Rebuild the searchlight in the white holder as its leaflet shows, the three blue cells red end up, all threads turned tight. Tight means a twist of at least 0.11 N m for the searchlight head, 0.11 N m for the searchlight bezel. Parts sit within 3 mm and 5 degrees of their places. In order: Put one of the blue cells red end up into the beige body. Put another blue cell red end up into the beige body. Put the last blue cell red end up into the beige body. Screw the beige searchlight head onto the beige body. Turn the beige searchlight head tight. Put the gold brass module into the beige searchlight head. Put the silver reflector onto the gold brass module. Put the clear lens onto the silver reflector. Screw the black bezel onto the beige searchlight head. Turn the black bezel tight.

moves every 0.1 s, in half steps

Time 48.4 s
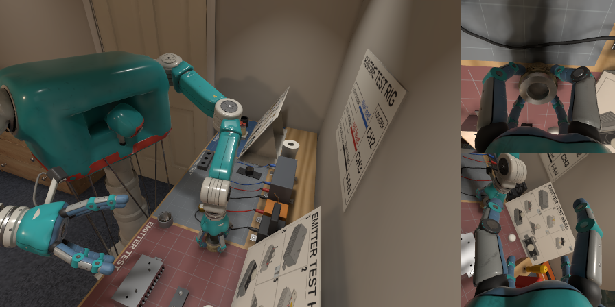C535 R454589312592534520526488404126t500427623i572500623m500572623r428500623e333581295 L498660356500600500587500549056t500535623i535500623m500466623r466500623e504585425

Li481500494m500518494r518500494
Lm500517495
hold
hold
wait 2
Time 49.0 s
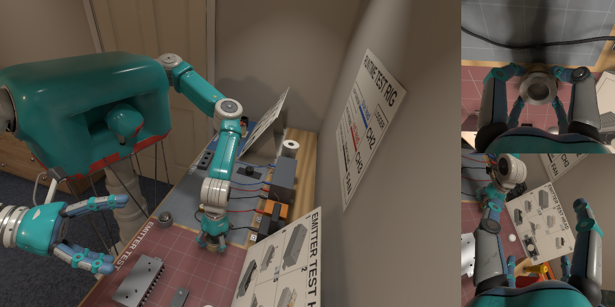C535 R454589312592534520526488404126t500427623i572500623m500572623r428500623e333581295 L498660356500600500587500549053t500534622i533500622m500467622r467500622e504585425

hold
L500476502500498500500
L500450502500496500500
L502422504500492500500
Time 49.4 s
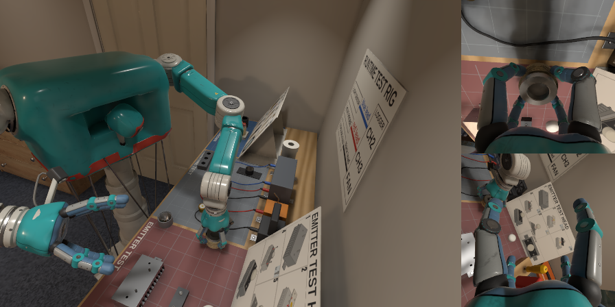C535 R454589312592534520526488404126t500427623i572500623m500572623r428500623e333581295 L498653356500600500586500551053t500534622i533500622m500467622r467500622e505583426

L503406514500490500500
L510416543500488500500
L518438577500486500500
L525466599500486500500
